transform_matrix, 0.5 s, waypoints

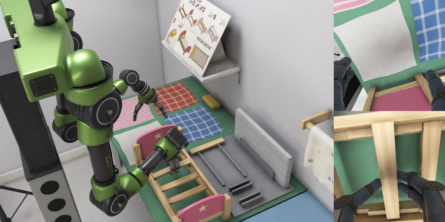R 368 -21 76, 0 0 -100, 0 -100 0, 23, tips 0 -20 145, 12 20 146, -12 20 146. L 394 260 159, 0 0 -100, 90 -43 0, 126, tips 0 75 145, 12 -74 147, -12 -74 147. Base. Camera -46 -1121 1292, 28 74 -61, 91 -41 -8
right matrix: 1.000 -0.001 0.001 0.368 -0.001 -1.000 0.001 -0.021 0.001 -0.001 -1.000 0.076; gripper: 0.023; thumb: 0.000 -0.020 0.145; index: 0.012 0.020 0.146; middle: -0.012 0.020 0.146
left matrix: 0.427 0.904 -0.004 0.394 0.904 -0.427 0.000 0.260 -0.002 -0.004 -1.000 0.159; gripper: 0.126; thumb: 0.000 0.075 0.145; index: 0.012 -0.074 0.147; middle: -0.012 -0.074 0.147
base: 0.000 0.000 0.000

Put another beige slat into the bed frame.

right matrix: 1.000 -0.001 0.003 0.368 -0.001 -1.000 0.002 -0.022 0.003 -0.002 -1.000 0.067; gripper: 0.009; thumb: 0.000 -0.011 0.142; index: 0.012 0.011 0.144; middle: -0.012 0.011 0.143
left matrix: 0.427 0.904 -0.002 0.394 0.904 -0.427 0.000 0.261 -0.001 -0.002 -1.000 0.159
